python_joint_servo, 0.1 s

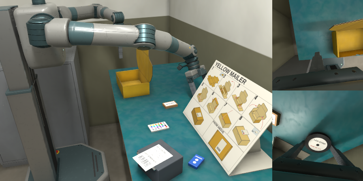R joints 86 13 -121 47 82 -67 -78, 836 -280 18, 22 -38 -90, 86 50 0, 113. L joints 87 51 -92 128 86 -87 77, 477 231 143, 0 -1 -100, 1 -100 1, 0. Torso joints 719. Base. Camera 232 -1268 612, 20 88 -44, 97 -24 -5
right.servo_j([1.506, 0.233, -2.117, 0.820, 1.433, -1.167, -1.367])
right.gripper.move(0.113)
left.servo_j([1.526, 0.891, -1.607, 2.233, 1.504, -1.527, 1.349])
left.gripper.move(0.000)
torso.move(0.719)
base.move(0.000, 0.000, 0.000)

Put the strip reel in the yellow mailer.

right.servo_j([1.509, 0.237, -2.116, 0.826, 1.433, -1.165, -1.364])
right.gripper.move(0.102)
